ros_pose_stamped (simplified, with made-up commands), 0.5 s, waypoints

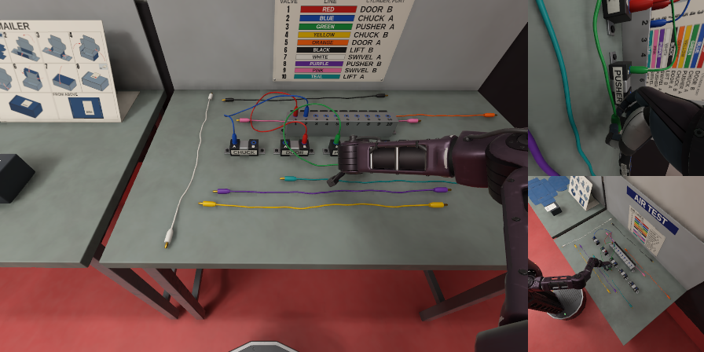R 605 -285 21, 9 -67 -74, 99 14 -1, 3, tips 14 28 90, 16 49 92, 6 37 54, -8 33 49, -18 33 44. Base. Head 0 50. Camera 130 -2 534, 64 0 -77, 0 -100 0
pose: {position: {x: 0.6046, y: -0.2850, z: 0.0213}, orientation: {x: 0.608, y: 0.706, z: -0.241, w: 0.272}}
gripper: {position: 0.0029}
thumb: {thumb_x: 0.0138, thumb_y: 0.0277, thumb_z: 0.0902}
index: {index_x: 0.0159, index_y: 0.0493, index_z: 0.0918}
middle: {middle_x: 0.0057, middle_y: 0.0370, middle_z: 0.0537}
ring: {ring_x: -0.0080, ring_y: 0.0333, ring_z: 0.0489}
little: {little_x: -0.0177, little_y: 0.0331, little_z: 0.0444}
base: {forward: 0.0000, left: 0.0000, turn_left: 0.000}
head: {pan: 0.000, tilt: 0.872}

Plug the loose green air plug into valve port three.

pose: {position: {x: 0.6110, y: -0.2773, z: 0.1501}, orientation: {x: 0.583, y: 0.785, z: -0.164, w: 0.126}}
gripper: {position: 0.0000}
thumb: {thumb_x: 0.0161, thumb_y: 0.0399, thumb_z: 0.0838}
index: {index_x: 0.0178, index_y: 0.0377, index_z: 0.0845}
middle: {middle_x: 0.0057, middle_y: 0.0380, middle_z: 0.0524}
ring: {ring_x: -0.0089, ring_y: 0.0350, ring_z: 0.0470}
little: {little_x: -0.0177, little_y: 0.0341, little_z: 0.0435}
base: {forward: 0.0001, left: 0.0000, turn_left: 0.000}
head: {pan: 0.002, tilt: 0.873}
